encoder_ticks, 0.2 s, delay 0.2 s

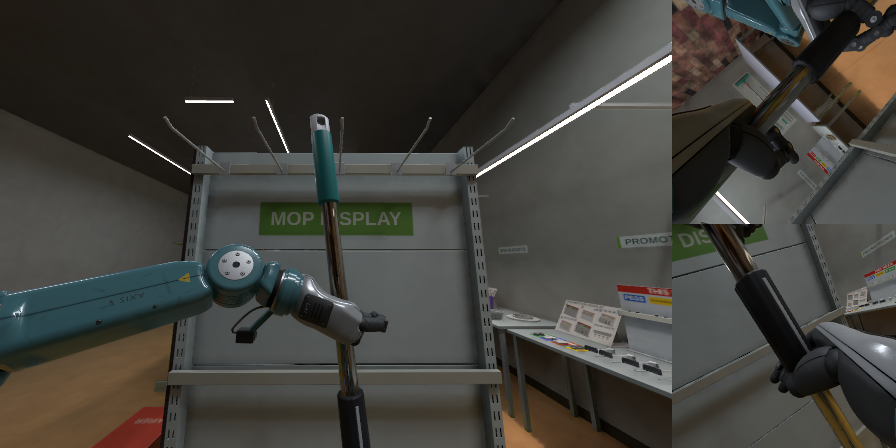R joints 66 16 -67 126 -21 -100 130, 540 -9 320, 78 56 -28, 62 -74 26, 0, tips 13 55 117, 20 42 120, 5 38 117. L joints 131 27 -94 83 -34 35 54, 565 -54 515, 77 -61 -17, 63 72 28, 0, tips 12 -49 117, 19 -36 119, 5 -54 123. Torso joints 267. Base. Head 0 -10. Camera 169 0 610, 99 0 17, 0 -100 0
2799,2228,1290,3485,1809,915,3527,0,13,55,117,20,42,120,5,38,117,3540,2352,979,2992,1663,2451,2657,0,12,-49,117,19,-36,119,5,-54,123,267,0,0,2048,2047,1938

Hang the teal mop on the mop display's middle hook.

2849,2229,1346,3516,1879,874,3471,0,23,90,88,18,19,104,5,34,115,3558,2321,981,2963,1666,2456,2671,0,23,-83,91,16,-13,100,5,-38,115,267,0,0,2048,2047,1938
